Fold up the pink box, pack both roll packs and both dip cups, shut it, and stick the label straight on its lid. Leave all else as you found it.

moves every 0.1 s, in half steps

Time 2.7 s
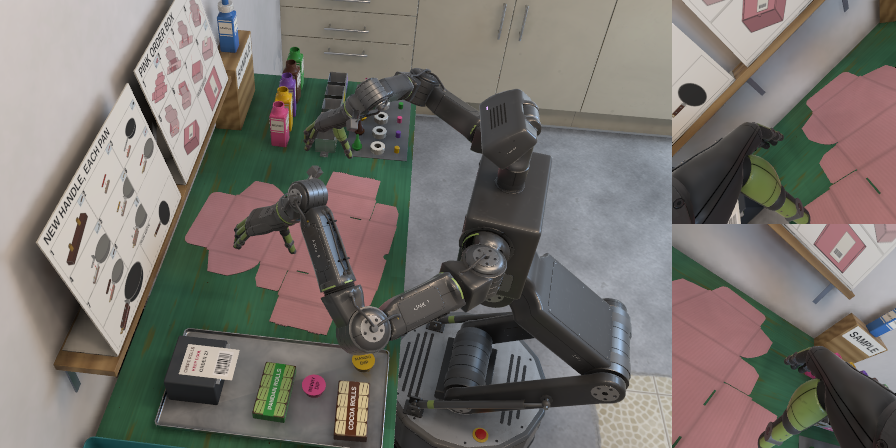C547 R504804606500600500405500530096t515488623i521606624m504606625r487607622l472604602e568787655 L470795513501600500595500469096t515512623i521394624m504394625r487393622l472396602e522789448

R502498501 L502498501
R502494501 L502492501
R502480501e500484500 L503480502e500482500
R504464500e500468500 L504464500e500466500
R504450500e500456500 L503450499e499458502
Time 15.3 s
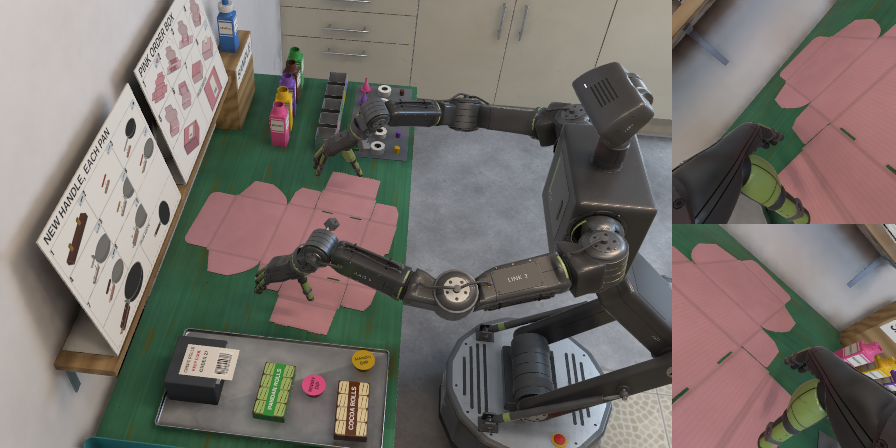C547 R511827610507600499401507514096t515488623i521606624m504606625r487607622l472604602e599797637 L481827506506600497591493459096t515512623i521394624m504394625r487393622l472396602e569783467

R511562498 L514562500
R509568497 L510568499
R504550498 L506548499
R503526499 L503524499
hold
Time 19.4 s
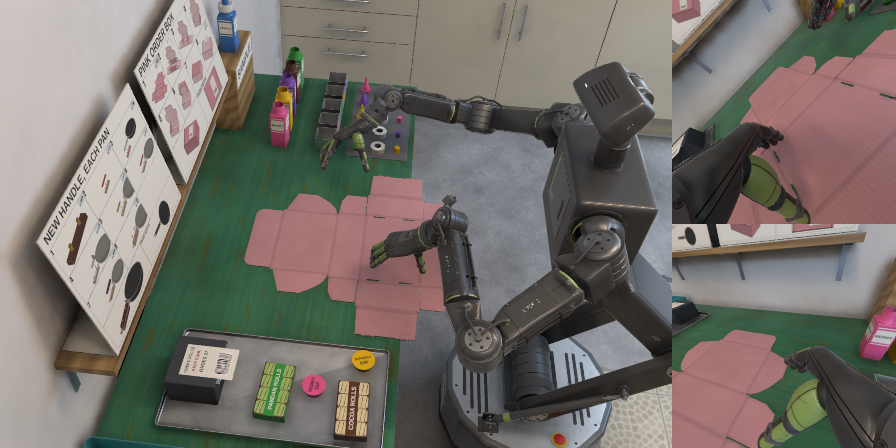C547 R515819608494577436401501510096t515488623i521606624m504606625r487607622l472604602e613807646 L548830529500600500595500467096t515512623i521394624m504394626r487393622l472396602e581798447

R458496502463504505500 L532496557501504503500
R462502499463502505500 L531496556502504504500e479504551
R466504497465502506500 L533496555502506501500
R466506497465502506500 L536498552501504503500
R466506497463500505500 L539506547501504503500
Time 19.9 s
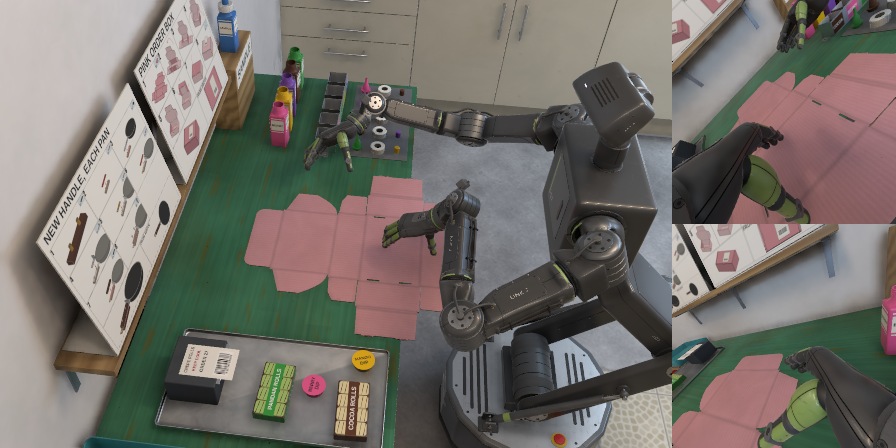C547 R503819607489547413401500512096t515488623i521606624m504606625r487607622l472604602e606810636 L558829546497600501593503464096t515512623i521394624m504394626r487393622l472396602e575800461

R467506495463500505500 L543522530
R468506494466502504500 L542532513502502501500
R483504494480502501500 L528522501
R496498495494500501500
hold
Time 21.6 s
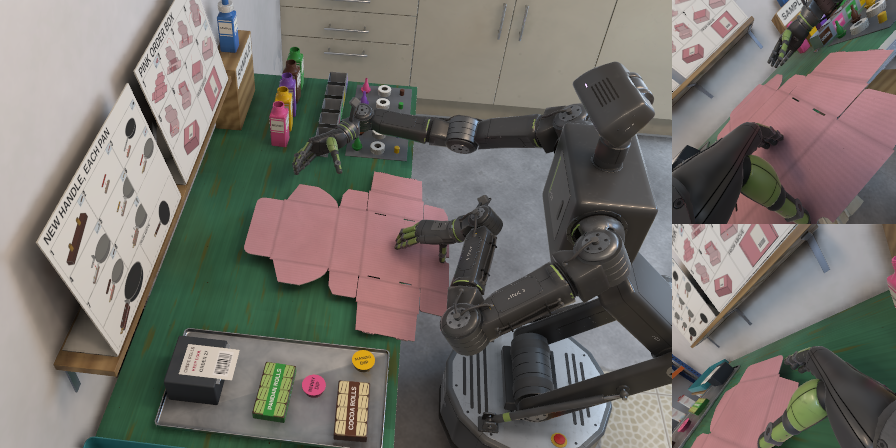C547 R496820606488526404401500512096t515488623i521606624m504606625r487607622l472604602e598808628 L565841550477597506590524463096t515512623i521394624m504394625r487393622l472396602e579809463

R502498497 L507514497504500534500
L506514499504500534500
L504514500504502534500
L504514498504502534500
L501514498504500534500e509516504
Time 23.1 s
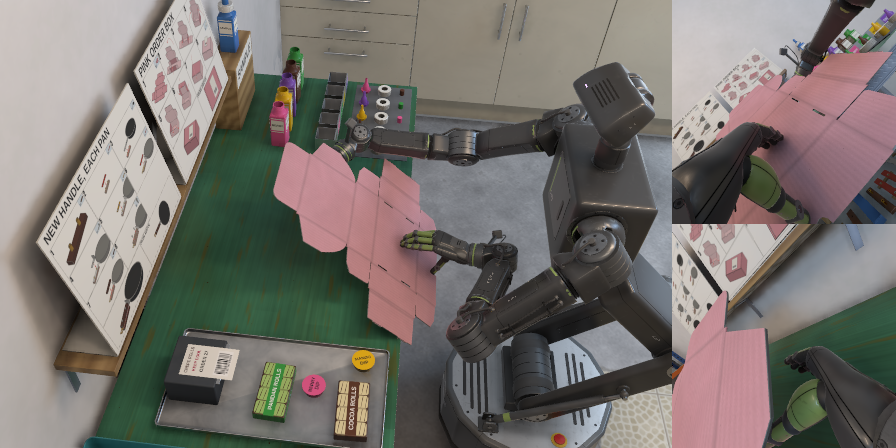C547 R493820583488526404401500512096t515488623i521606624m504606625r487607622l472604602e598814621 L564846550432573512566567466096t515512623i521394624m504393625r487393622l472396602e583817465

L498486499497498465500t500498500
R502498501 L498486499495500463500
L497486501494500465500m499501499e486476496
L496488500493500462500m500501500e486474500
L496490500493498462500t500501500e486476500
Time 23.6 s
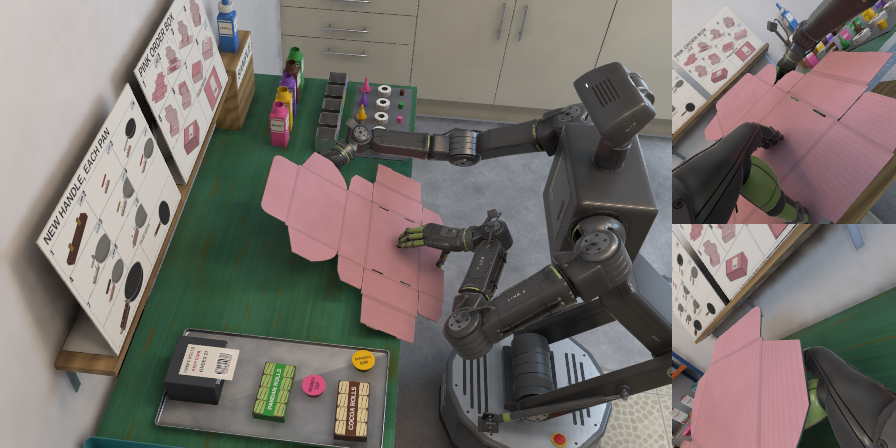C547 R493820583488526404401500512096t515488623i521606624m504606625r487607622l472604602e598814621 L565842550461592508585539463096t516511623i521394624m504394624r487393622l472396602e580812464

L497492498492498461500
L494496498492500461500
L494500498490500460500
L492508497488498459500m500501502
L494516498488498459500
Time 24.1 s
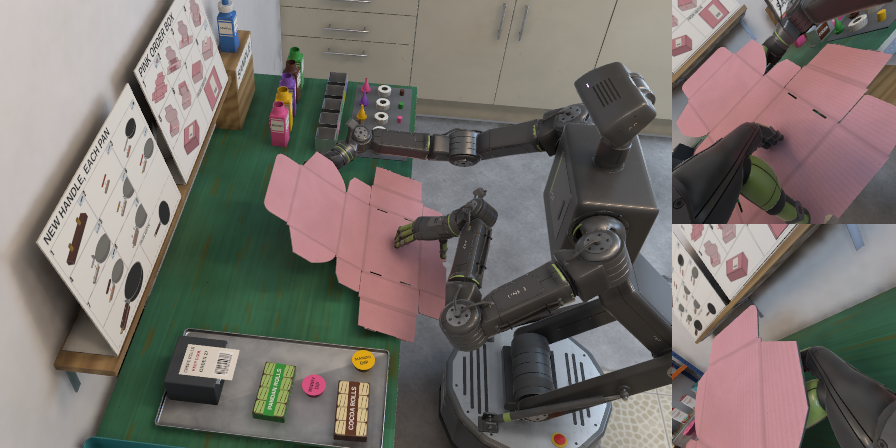C547 R494820583488526404401500512096t513488623i521606624m504606625r487607622l472604602e598814620 L565838551491600502592509462096t515512623i521394624m504394623r487393622l472396602e577806465

Rt503499500 L497522498491500470500m500500503
hold
L503524495496500488500m501500504
Rt504498500
Rt504498500
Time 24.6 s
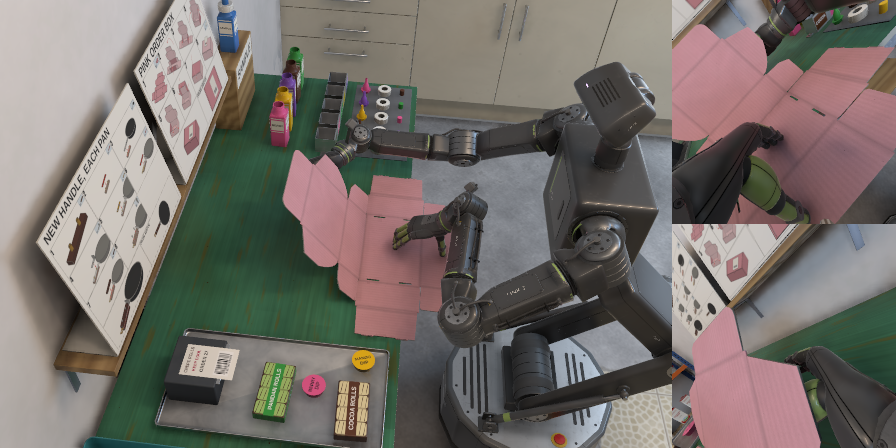C547 R493820583488526404401500512096t513489623i521606624m504606625r487607622l472604602e598814620 L564838551500600500593500462096t515512623i521394624m504394625r487393622l472396602e576805466

Rt505498500
R515492495503496502500
R538484489506490506500t505497499
R556480484509486508500
R561482480510486511500t502494498
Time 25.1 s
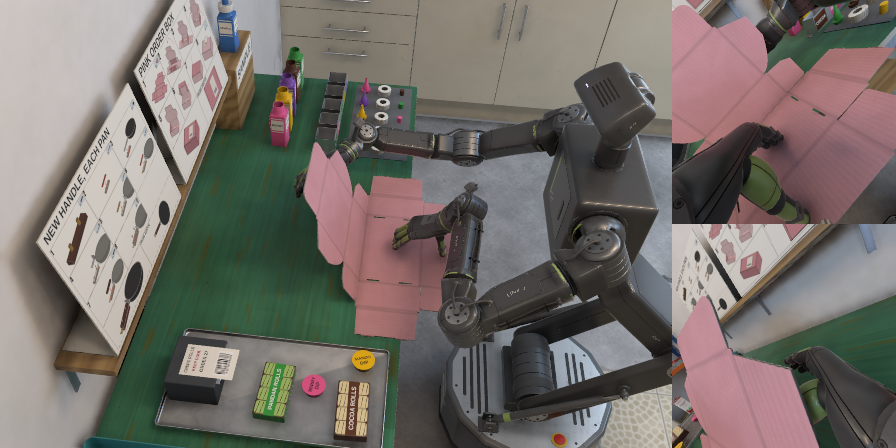C547 R500817581493529405400495506096t518491624i521606624m504606625r487607622l472604602e603817624 L564838551500600500593500462096t515512623i521394624m504394626r487393622l472396602e576806466

R559488479512486515500t500493498
R558498473517486518500
R556506469519484519500t498494498 Lm501500501
R551512466519482519500t497495498
R546518463518478516500t497495498
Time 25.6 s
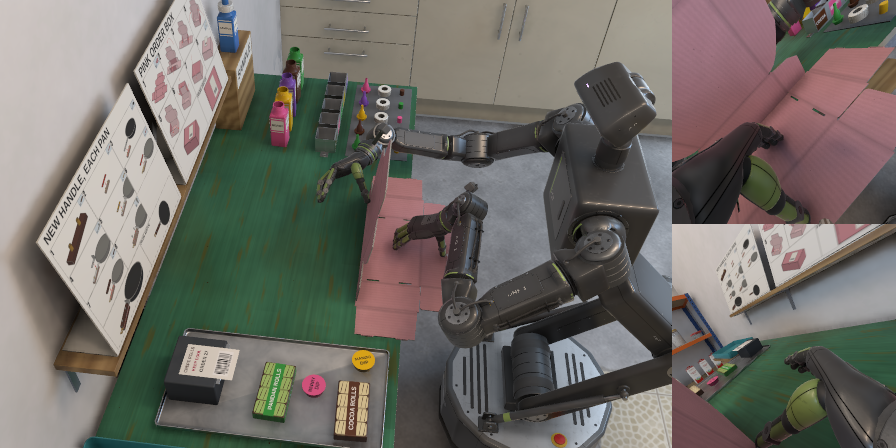C547 R516817574499543410403479491096t518487623i521606624m504606625r487607622l472604602e611823629 L565838551500600500593500463096t515512623i521394624m504393626r487393622l472396602e576806466

R539524458518476512500t497496498
R534524458515474510500t497497498
R532522459512472508500t497498499
R531522460511470505500t498500500
R528522461511470505500 L502520497
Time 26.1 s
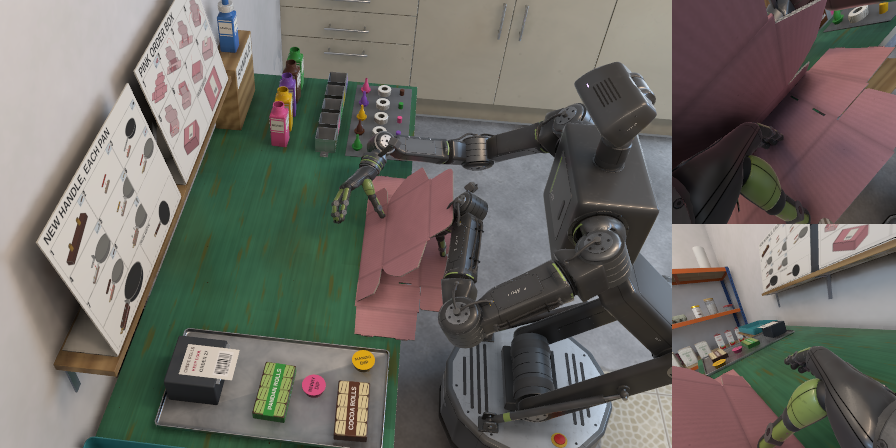C547 R526823563517556419411474464096t514486622i521606624m504606625r487607622l472604602e609823626 L565838551500600500593500463096t515512623i521394624m504393625r487393622l472396602e576806466

R522520469508478503500t499500500
R515518481503490502500t501500500 Lm501500501
hold
Rt502499500
R508516488t502498500 L505522496497500493500
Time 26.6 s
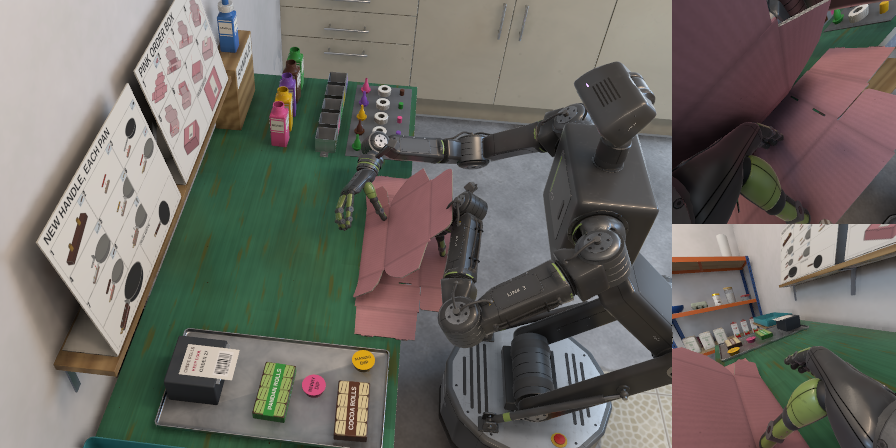C547 R528824561525560424416475452096t513488623i521606624m504606625r487607622l472604602e606821625 L564838551500600500593500463096t515512623i521394624m504394625r487393622l472396602e576806466

Rt503498500 L505524496497500498500
L505526496497502501500
Rt503499500 L505526496499502502500
Rt504499500 L505526496498500503500
L507526497498500503500
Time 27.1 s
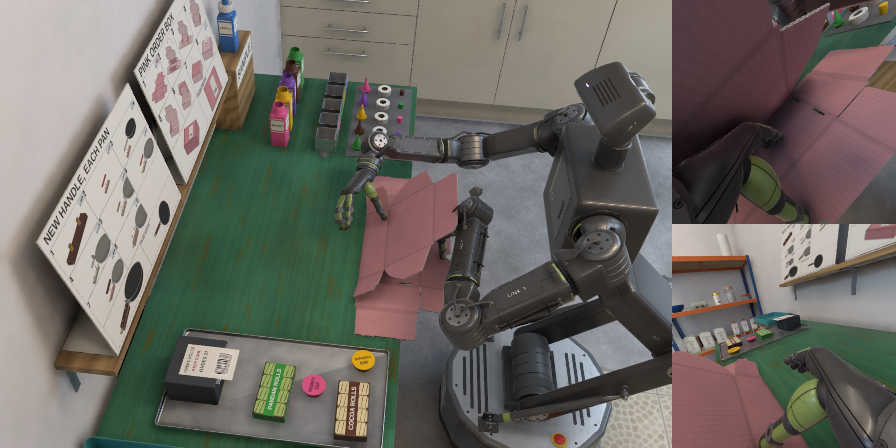C547 R528824561525561425416475452096t513487623i521606624m504606625r487607622l472604602e606820625 L565839551491600501592509463096t515512623i521394624m504394625r487393622l472396602e577807466

R494510498495512497500 L505524496497500501500t499500500
R471500515494528491500t505499500 L505522496
R449494531498534489500
R434492543505528489500t501501500
R430500553512516489500t499501500
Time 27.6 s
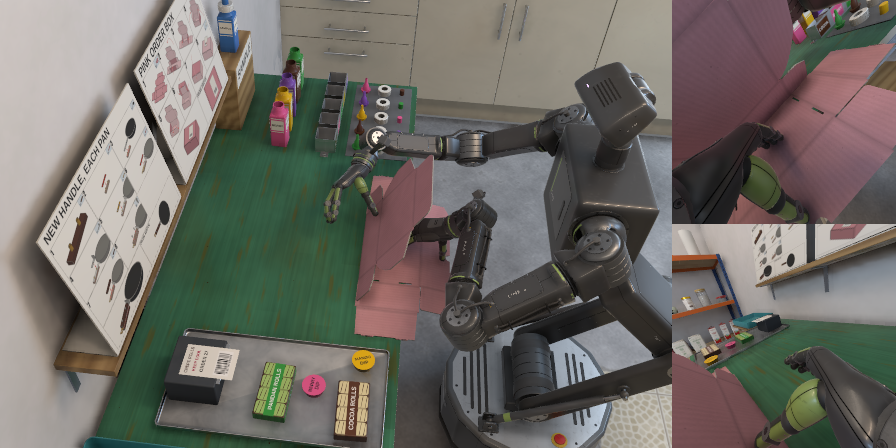C547 R518824567517559421407483467096t519487623i521606624m504606625r487607622l472604602e604818625 L565840550488599501592512463096t515511623i521394624m504392625r487393622l472396602e578808466

R434514557516508489500t498500500 Lt500502499
R449516567518500495500t498499500
R469508578517496504500t498500500
R486504584517492511500 L502520497t500500499m500502501
R498504587518488509500
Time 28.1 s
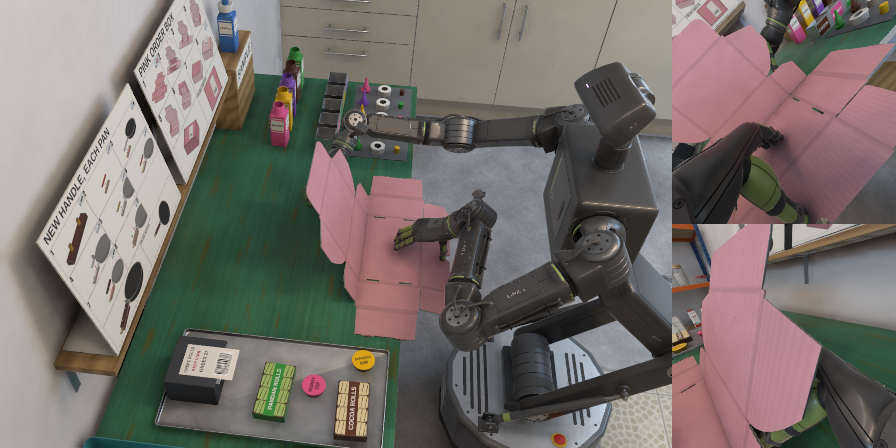C547 R507827586518570431407489464096t516488623i521606624m504606625r487607622l472604602e594803624 L565840550488599501592512463096t515512622i521394624m504393625r487393622l472396602e578808466

R517504580518484505500t499500500 Lt501498500
R539504568521482501500 Lt501496501m501502502
R559506552520480499500e530504550
R574506533518482495500 Lm501503502
R561504516512488493500 Lt501497501
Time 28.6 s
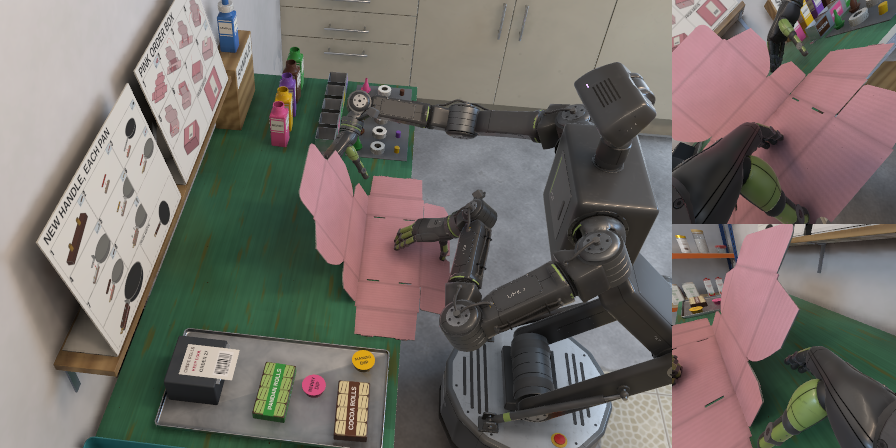C547 R519829604527581448414496448096t515488623i521606624m504606625r487607622l472604602e599801634 L565840550488599501592512463096t515511622i521394624m504392625r487393622l472396602e578808466

R528502504505494496500
R506500499 Lm501504502
hold
Lm501505502
hold
R507502500502498501500
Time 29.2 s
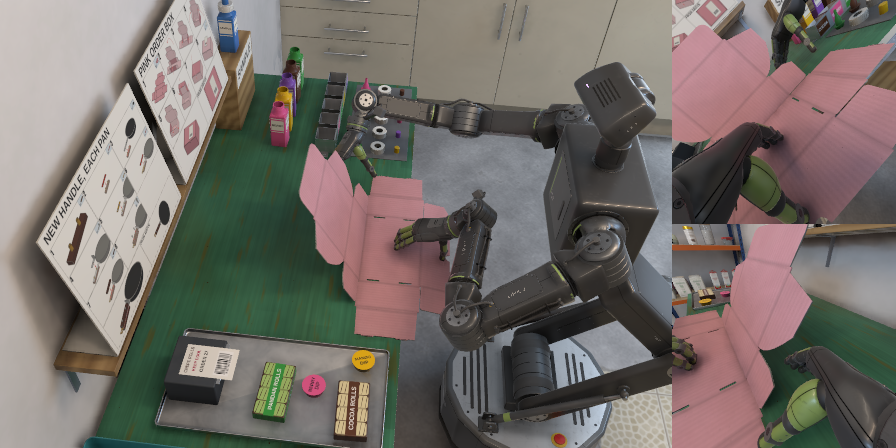C547 R523830604530582451416498446096t515488623i521606624m504606625r487607622l472604602e601802636 L565840550488599501592512463096t515511622i521394624m504392625r487393622l472396602e578808466

R539522506506488502500
R568534513509484504500 Lm500505503
R576516508508494503500 Lm500506503
R572494499504506500500
R567486484503518502500
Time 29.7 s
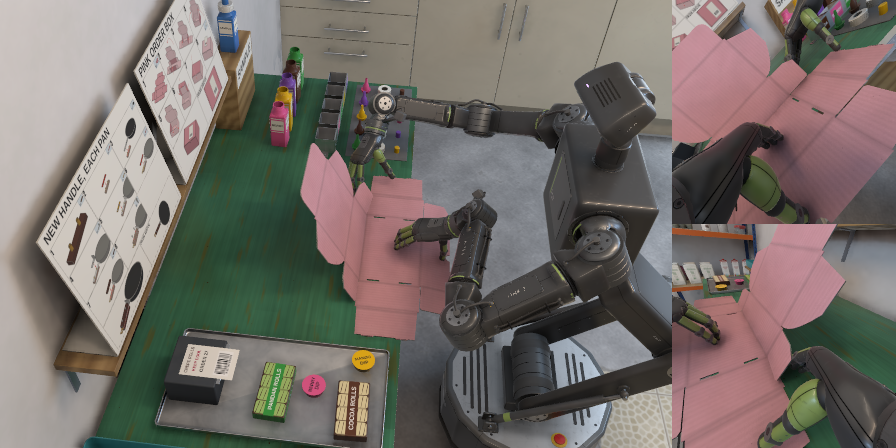C547 R539834606530586458418500442096t515488623i521606624m504606625r487607622l472604602e615809646 L565840551488599501592512463096t515511622i521394624m504393626r487393622l472396602e578808466

R561486473505526503500 Lm501506502
R551486466505530503500
R541488462505532503500
R534490458508532503500i501499501
R528488454509532501500
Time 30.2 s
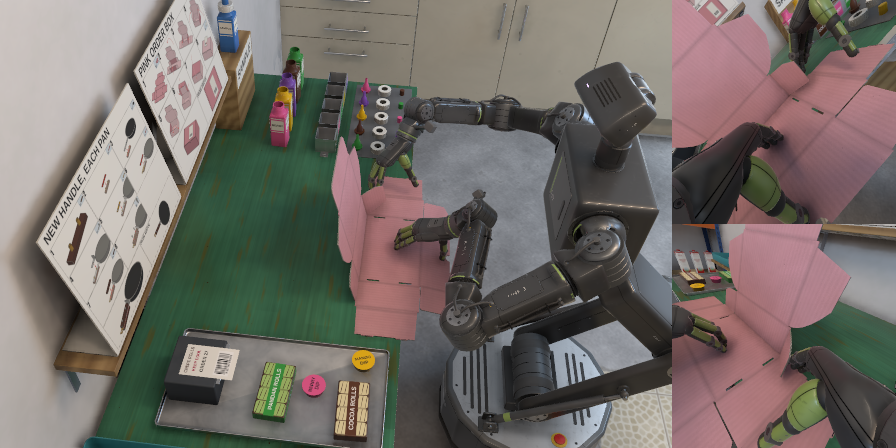C547 R551831598515589457405500468096t515488623i520607624m504606625r487607622l472604602e632811656 L565840551488599501592512463096t515511622i521394624m504393626r487393622l472396602e578808466

R521488445512530503500i501498501 Lm501507501
R517490437517526504500
R510496430518524505500
R499502428519522508500i502500500
R486510429518518509500
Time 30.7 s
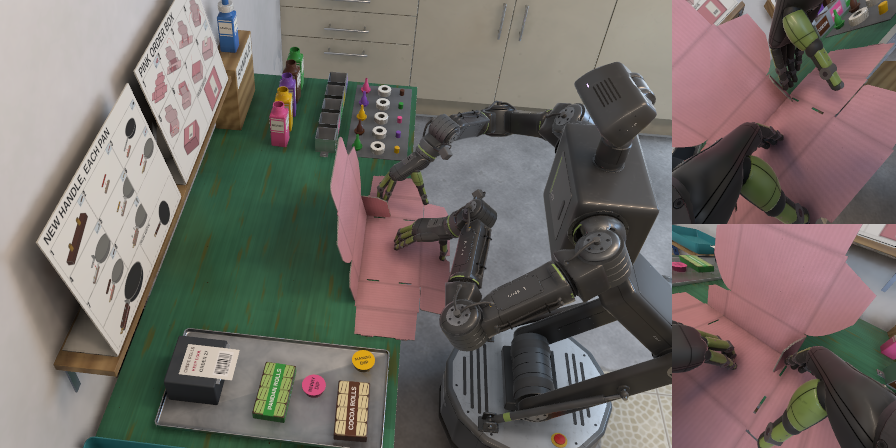C547 R554830582501595469400498493096t515488623i521605624m504606625r487607622l472604602e626814651 L565840551488599501592512463096t515511622i521394624m504393625r487393622l472396602e578808466

R474516433515518510500 Lm502508502
R461524442513522509500
R458526454512522508500i501503499
R476514475507512504500i500504499
R493504493 Lm501509503
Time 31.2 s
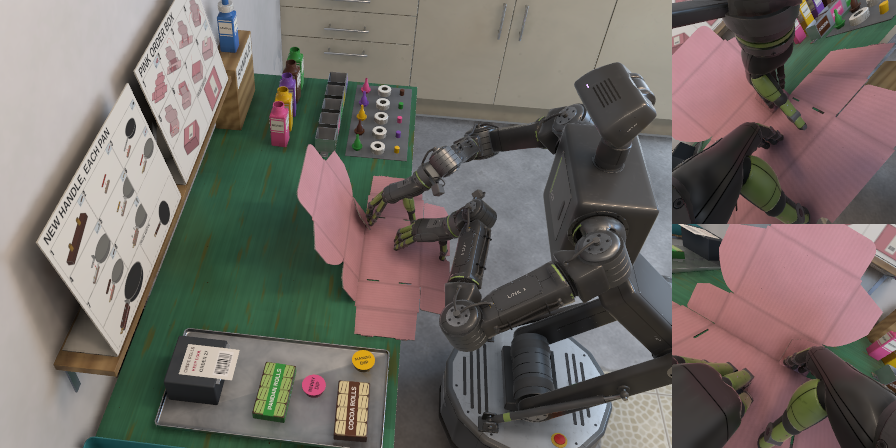C547 R546835569490597480401491509096t515488623i522604625m504606625r487607622l472604602e614821635 L565840550488599501592512463096t516511622i521394624m505393625r487393622l472396602e578808466

Ri500503499
R499500502i500503499 Lm500509503
hold
Ri499501500 Lt500497501
hold
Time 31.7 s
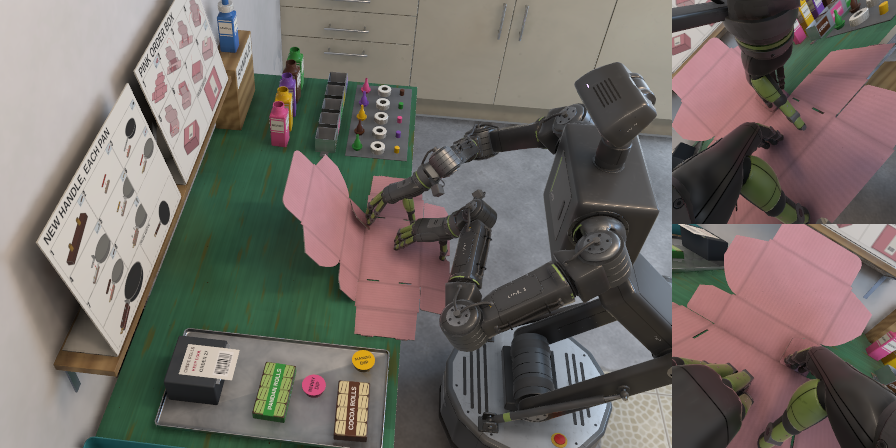C547 R546835569490597480401491509096t515488623i522607624m504606625r487607622l472604602e614821635 L565840550488599501592512463096t516511622i521394624m504393625r487393622l472396602e578808466

Lm500510502
hold
R504496505498498499500
R523484527493488493500i499499500
R540472552488476490500e545466570
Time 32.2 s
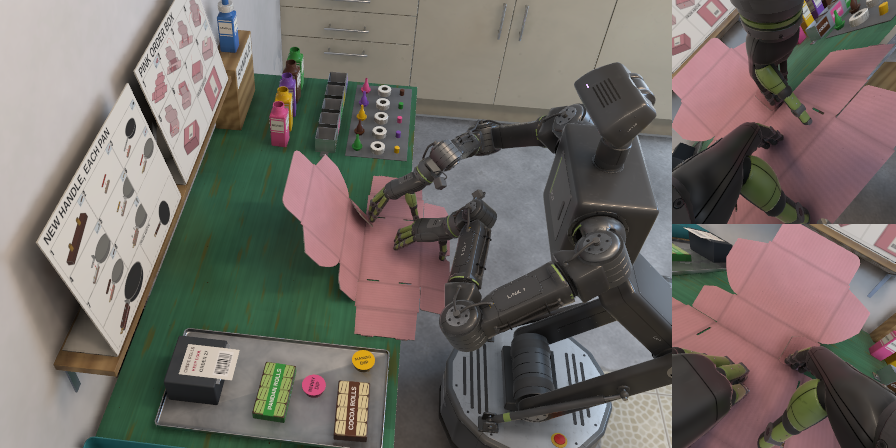C547 R548833571492597478400493505096t515488623i521607624m504606625r487607622l472604602e616820638 L565840550488599501592512463096t516511623i521394624m504393625r487393622l472396602e578808466

R536470569483472489500i500499500
R522472576482472488500
R506470583484472492500
R493470577486474496500
R491480547 Lm501510502
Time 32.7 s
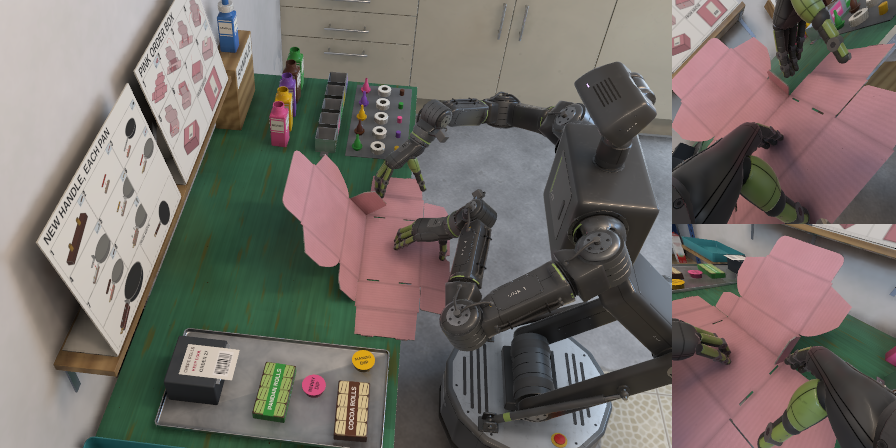C547 R553825592508593463402500479096t515488623i521606624m504606625r487607622l472604602e630809656 L565840551488599501592512463096t515511623i521394624m504393625r487393622l472396602e578808466

R496492514498496499500
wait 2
Lm501510502
hold
R498500499
R497500498
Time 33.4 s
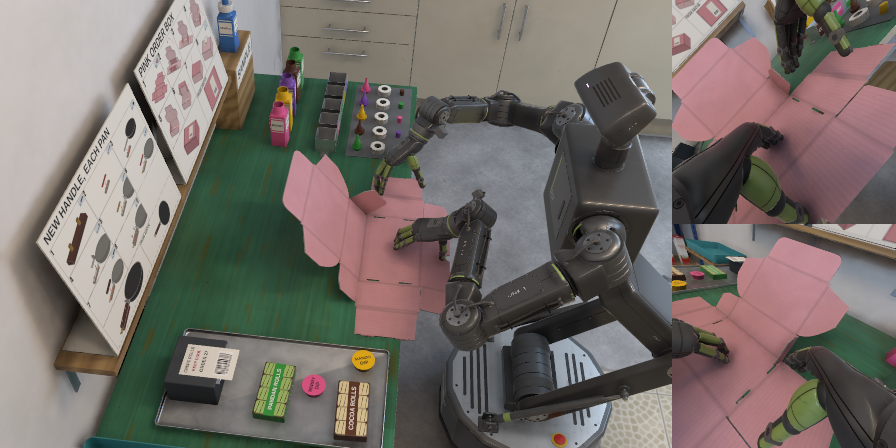C547 R553825593508593463402500478096t515488623i521606624m504606625r487607622l472604602e631808657 L565840551488599501592512463096t515511623i521394624m504393625r487393622l472396602e578808466

hold
hold
hold
hold
R507494500502490511500 L495488492498510489500t500493503i500507502m500509501r500505500l500503502e494478484
R514486497502480523500 L486460489498520484500t500494502m500506500
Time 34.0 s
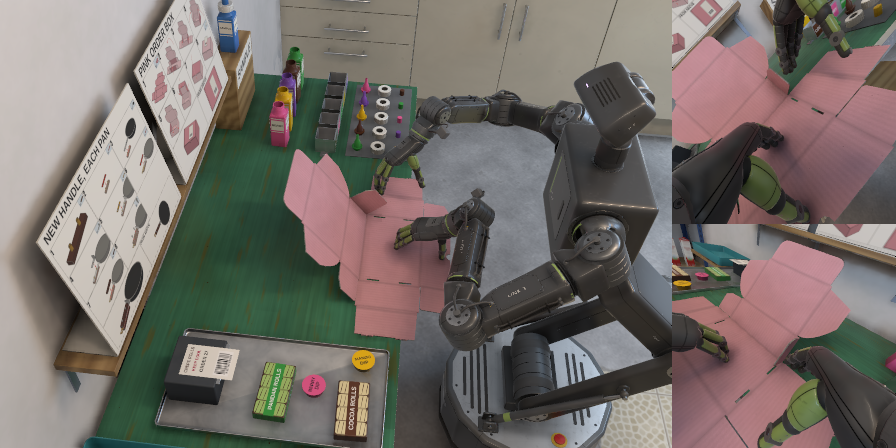C547 R553824593506593464403497475096t515488623i521606624m504606625r487607622l472604602e632808657 L565839550490600501591509460096t516510623i521396624m504397626r488394622l472396603e577806465

R518482498503478528500 L479454489498524489500i500506501m500504499r500505500l500503502
R518482498503478528500 L480466490496524495500t500494501i500502501m500498500r500504500l500503502
R520482499503478528500 L480478490496524500500t500484501i500507501m500502500
R520484499504478527500 L480486490496526502500t500497501i500502500
R518484498503478525500 L482492491496526502500t500492501i500505500m500505500
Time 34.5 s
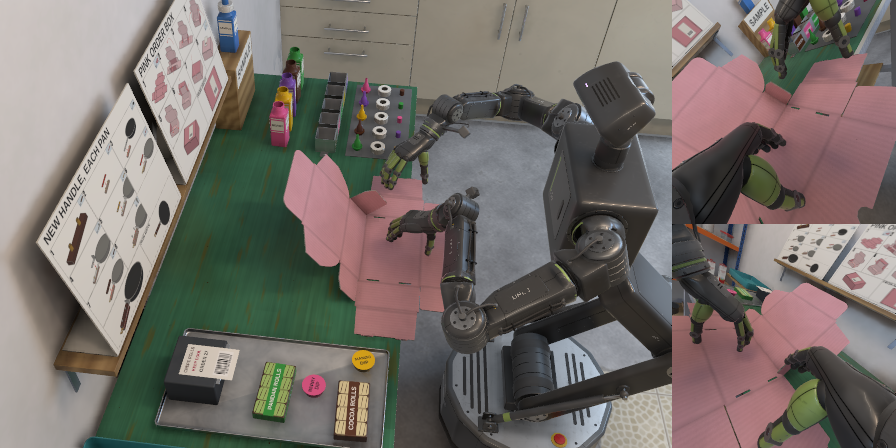C547 R558820593487594467416472453096t515488623i521606624m504606625r487607622l472604602e641805662 L558831548494600498578503438078t515497626i521405626m504402625r488401622l472401605e576798457

R518484498501478527500 L480492490496524502500t500510499i500496499m500500499
R518484498503478528500 L482492491495524504500t500508498m500499500
R518484498503478528500 L482492491495526504500i500496499
R525486495499480528500 L482492491495526504500
R532490492496482528500 L479492491495524504500
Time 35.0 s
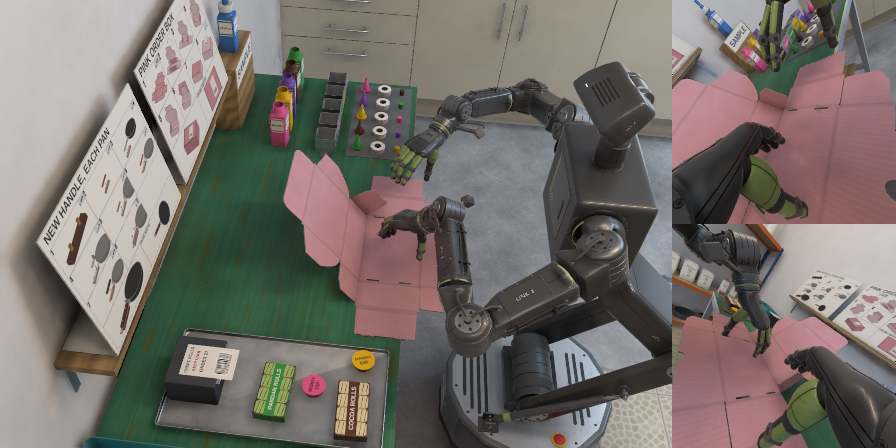C547 R562816592469588464437453438096t515488623i521606624m504606625r487607622l472604602e651802665 L553829546490599495561502421088t515505624i521402625m504402625r488401622l472401605e576794452

R544496483488488526500 L481494492496524502500
R557500475479494525500 L482494491496524502500
R559504471476498523500 L485494490498524503500
R553504473477500521500 L487496491499522502500
R555506474477500521500 L485498490497522501500
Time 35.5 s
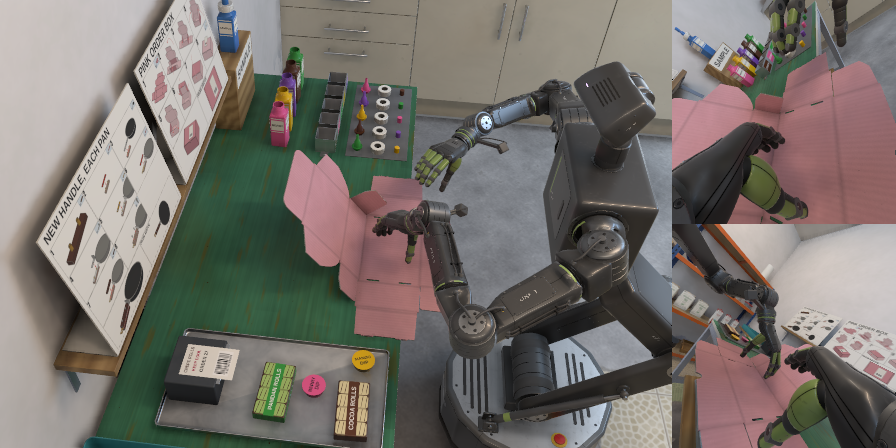C547 R574816586454573449451432446096t515488623i521606624m504606625r487607622l472604602e670802665 L548828544488599494544500410089t515505624i521402625m504402625r488401622l472401605e577791449

R559506471474500521500 L486498489497524501500
R561506468473500523500 L486498489500524500500
R559508467475500524500 L486500489500524500500
R551516469475500524500 L485500490500526500500
R538526470475498524500 L485500490499526502500
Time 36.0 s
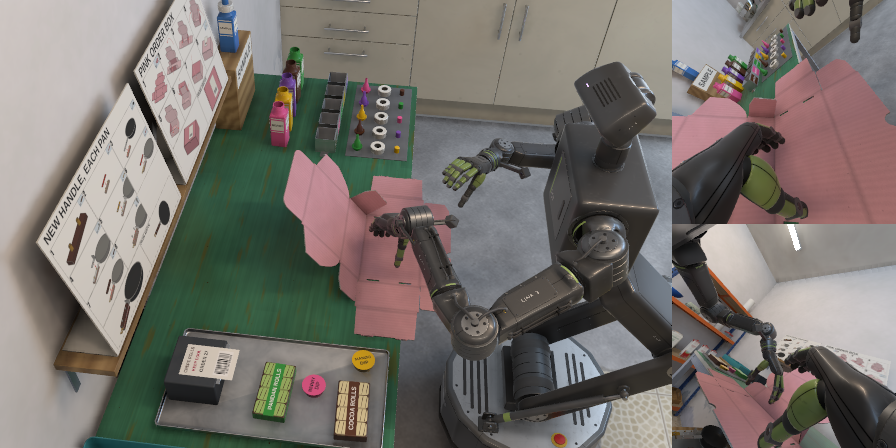C547 R590819578439545435470411467096t515488623i521606624m504606625r487607622l472604602e695830632 L544828541486599496519499402089t515505624i521402625m504402625r488401622l472401605e577790448

R527532470473498523500 L485500490499526502500
R518538469473498523500 L484500492498526499500
R512542470475496524500e498528415 L484500492498526499500
R507542471475496524500e485524435 L485502493498524499500
R480542475475498524500e456534443 L488516492498522499500
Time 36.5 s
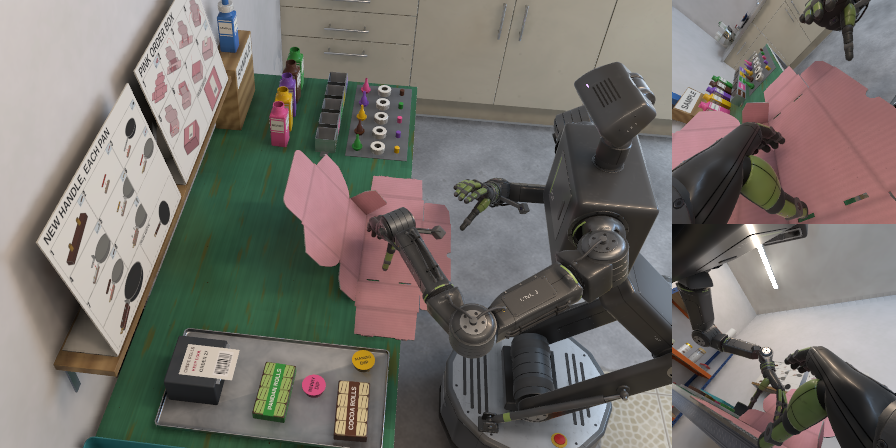C547 R593828571433513427491401491096t515488623i521606624m504606625r487607622l472604602e699840603 L540829539486599499495498400089t515505624i521402625m504402625r488401622l472401605e577790449

R442542479477500521500e418546454 L490536493499518502500
R439530484484498514500 L492550495499512502500
R469512492494498506500 L497554498
L502540501e503512502
R502498501 L504524498
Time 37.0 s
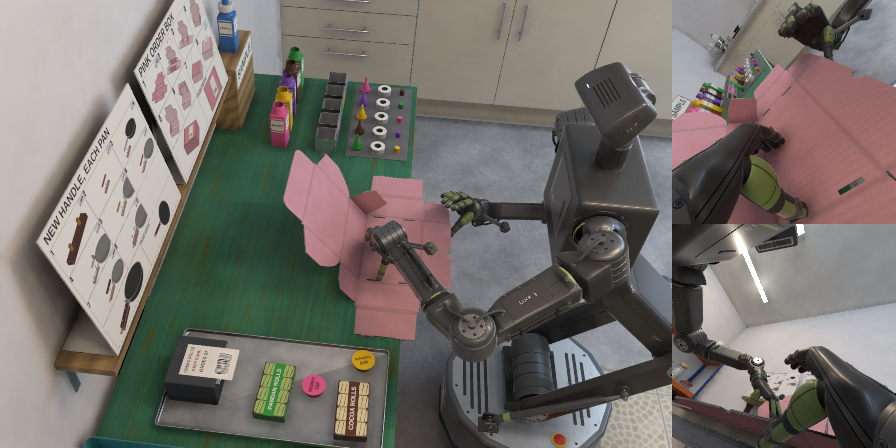C547 R585833568433499426501400500096t515488623i521606624m504606625r487607622l472604602e686847596 L538838539485599502488500401089t515505624i520401625m504402625r488401622l472401605e577794450

hold
L500520500494500498500
Li503501501
Lt500499500
L503520499
Li503501500
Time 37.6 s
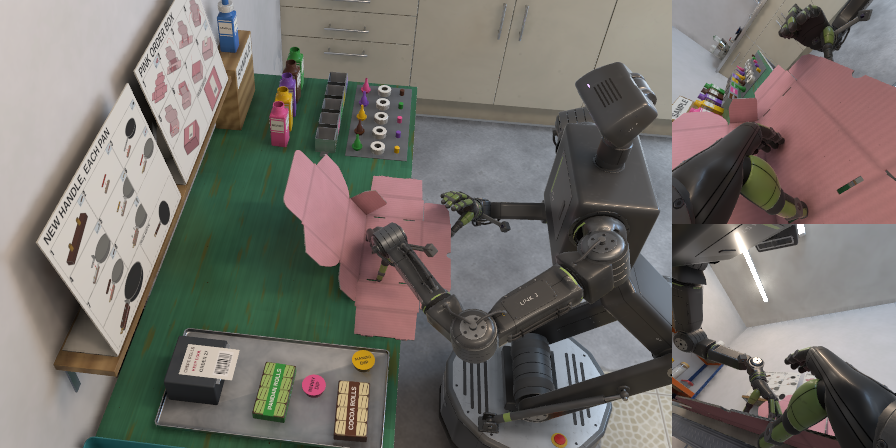C547 R584833568433500426500400500096t515488623i521606624m504606625r487607622l472604602e686847596 L538838539485599503488501401089t515505624i520401626m504402625r488401622l472401605e578794449

R498500506
Lt499499501
hold
Li504501501
hold
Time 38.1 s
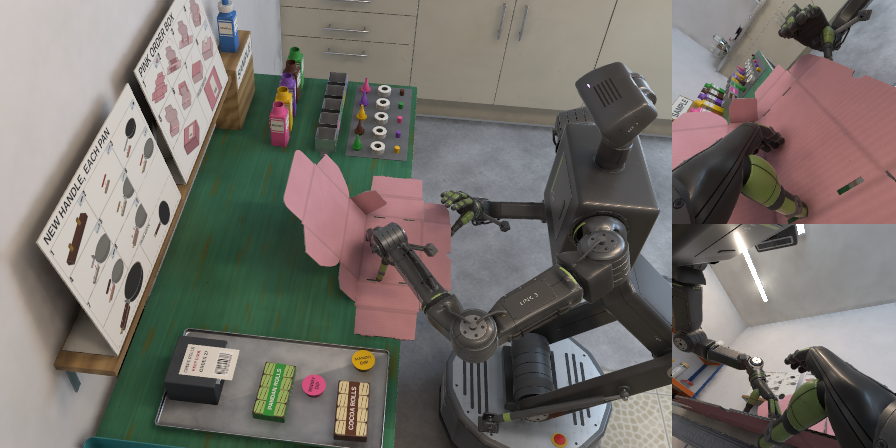C547 R584833569433500426500400500096t515488623i521606624m504606625r487607622l472604602e686847597 L538838539485599503488501401088t515505625i520402625m504402625r488401622l472401605e578794449

R496498502
R496474502501500498500
R493444503505500496500 Lt500499499
R487430501511498490500 Li504501500
R475430498516494486500e484498566
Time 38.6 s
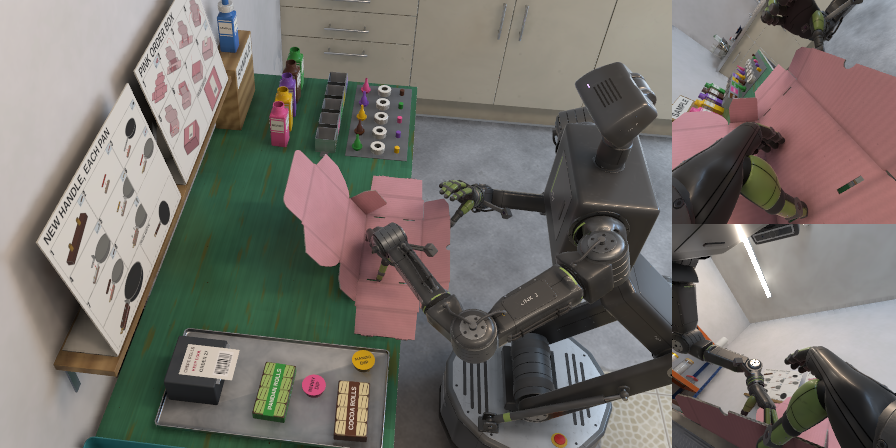C547 R582822568434508425495400494096t516484622i521606624m504606625r487607622l472604602e686846601 L538838539485599503488501401089t515505624i521401625m504402625r488401622l472401605e578794449

R461438498518490483500t499505502e455498595 Li504502500
R447448497522488481500t499506502e429490614 Lt499499500
R439462494525488480500t498507502e409476618
R432476494527490480500t498508503 Li504503501
R429492495527496480500t497509503 Lt500500501
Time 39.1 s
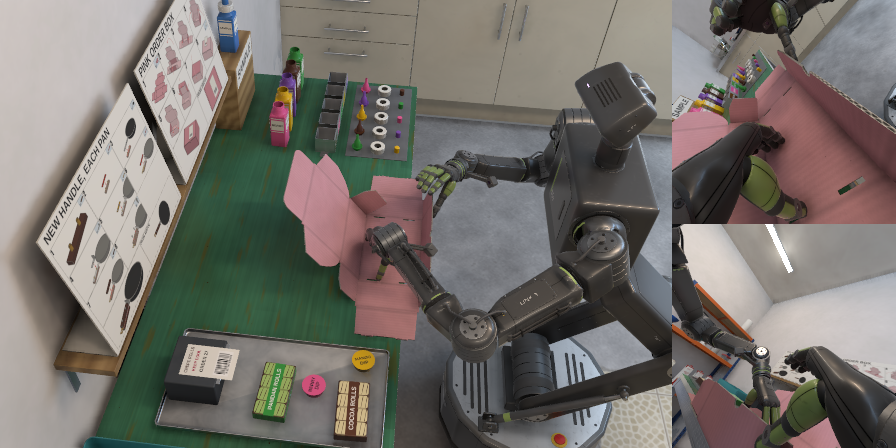C547 R569813567445533423480406473096t518484622i521606624m504606625r487607622l472604602e666841630 L538838539485599503488501401088t514504624i521402625m504402625r488401622l472401605e578794449

R428506497525502483500t496509503
R432520499519508489500t495508502
R440528501512512493500t494506502 Lt501500500
R461522501507510497500t493505501
Rt492503500
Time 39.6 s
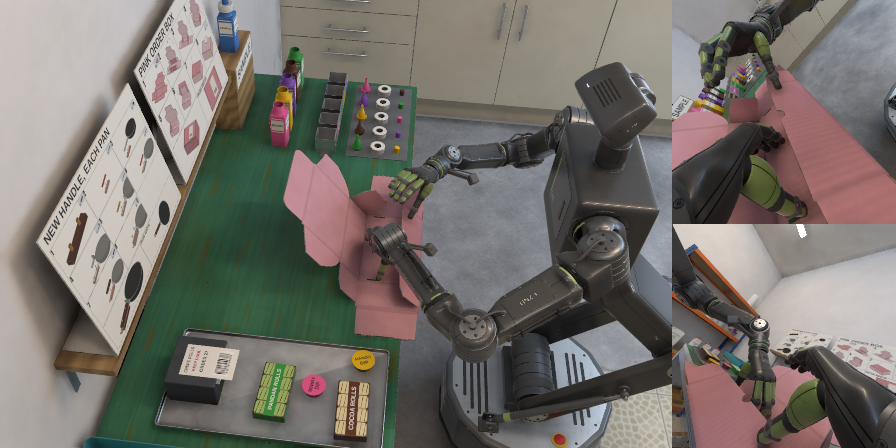C547 R554817567446551433468414461096t518492624i521606624m504606625r487607622l472604602e650834641 L538838539485599503488501401088t515504625i521402625m504402625r488401622l472401605e578794449

Li504502501
R497502501t492500499
Rt492499499
R498500499t491498499
R516490498499492502500t490497499e506496506 Lt501501499
R538480496502486501500
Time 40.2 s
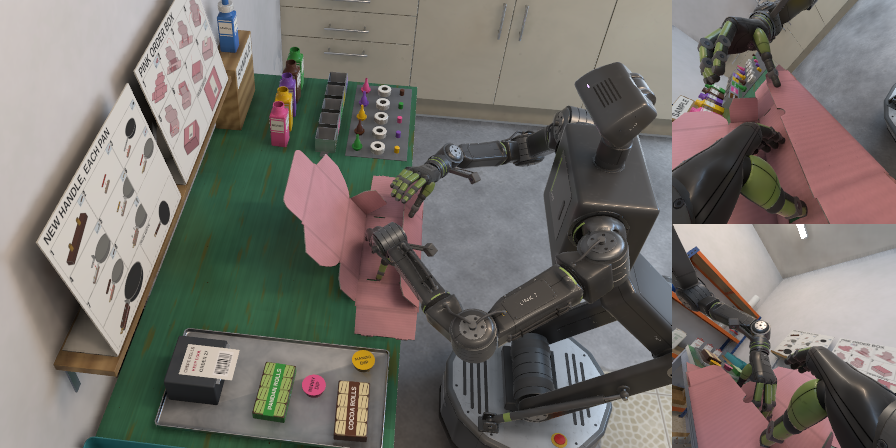C547 R556816566448551431469414460096t512491624i521606624m504606625r487607622l472604602e650833642 L538838539485599503488501401088t515504624i521402626m504402625r488401622l472401605e578794449

R553482499503484499500t494497498 Lt501502499
R561492501504486498500t497497499 Lt501501500
R559508508508488495500t499497499 Lt500500501
R555520511509490494500
R535516508508492495500t502498500
